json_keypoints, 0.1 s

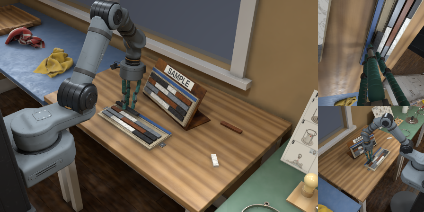R 519 88 45, -17 0 -99, -49 -87 8, 29. Base. Camera -255 -853 875, 59 57 -57, 70 -71 1
{"arm": {"points": [538.7, 87.6, 163.6, 530.6, 109.6, 43.4, 506.7, 66.7, 47.2]}, "base": [0.0, 0.0, 0.000]}

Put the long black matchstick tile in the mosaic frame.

{"arm": {"points": [537.9, 87.8, 163.8, 527.5, 105.5, 43.9, 508.4, 71.2, 47.0]}}
